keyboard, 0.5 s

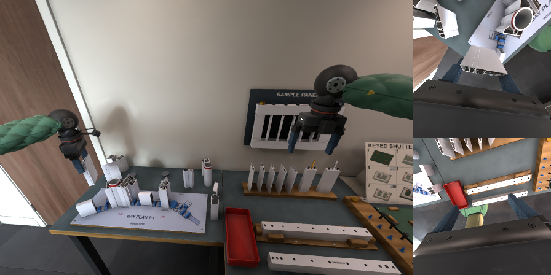R 339 262 421, 0 100 0, 100 0 -7, 110. L -544 414 539, 0 100 1, 38 1 -92, 74. Base. Camera 636, 0 46 89, 100 0 0

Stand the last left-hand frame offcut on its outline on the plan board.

L> d60 r20 s29 q4 x9
